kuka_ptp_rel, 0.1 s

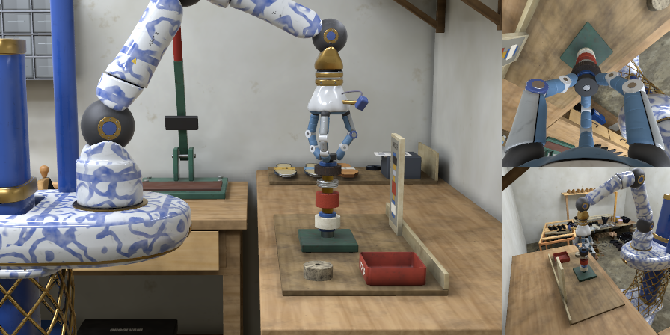R joints -13 23 -14 94 5 64 166, 530 18 214, 0 -1 -100, -98 -21 0, 31, tips 0 -23 146, 20 12 146, -20 12 146. Torso joints 540. Base. Camera 338 -1628 457, 2 99 -16, 100 -2 0

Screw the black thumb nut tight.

GRIP(16.3)
SET_thumb({thumb_x 0.0, thumb_y -6.7, thumb_z 3.0})
SET_index({index_x 9.6, index_y 3.6, index_z 5.2})
SET_middle({middle_x -9.7, middle_y 5.1, middle_z 5.8})
